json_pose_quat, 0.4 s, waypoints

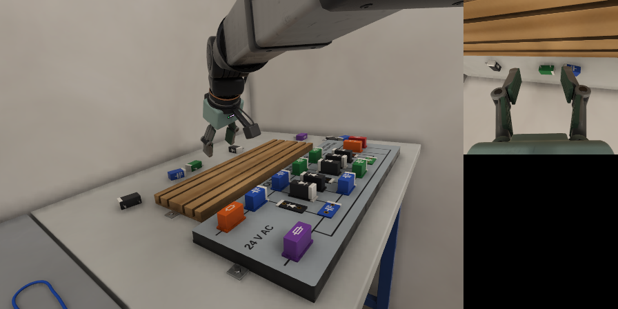R 698 -452 97, 47 -29 -83, 21 95 -21, 57. Base. Camera 279 -12 256, 63 -72 -30, -77 -63 -9
{"arm": {"position": [0.698, -0.452, 0.097], "rotation": [0.258, 0.075, 0.955, -0.130], "gripper": 0.057}, "base": [0.000, 0.000, 0.000]}

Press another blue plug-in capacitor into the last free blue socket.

{"arm": {"position": [0.811, -0.407, 0.059], "rotation": [0.414, 0.159, 0.893, -0.075]}}
